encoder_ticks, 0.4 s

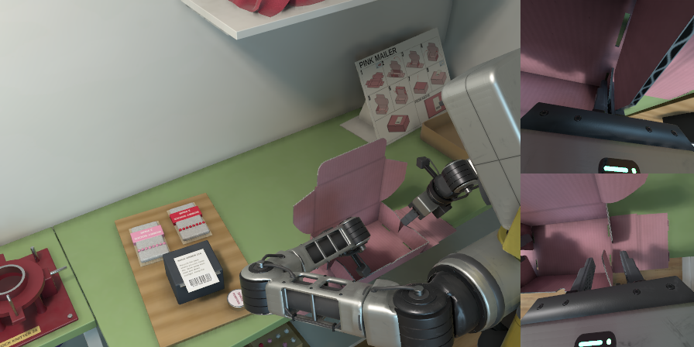R joints 80 52 -94 132 -127 79 76, 400 -155 112, 43 6 -90, 15 -99 1, 46. L joints 70 31 -97 108 -143 76 -92, 471 84 28, 51 0 -86, -1 100 0, 3. Torso joints 407. Base. Camera -254 689 1060, 67 -40 -63, -52 -85 -2
2962,2645,980,3553,599,2942,2908,46,2846,2398,942,3275,417,2913,996,3,407,0,0,2048

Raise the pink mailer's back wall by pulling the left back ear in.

2959,2623,984,3533,594,2977,2995,46,2843,2396,941,3265,429,2908,988,0,407,0,0,2048
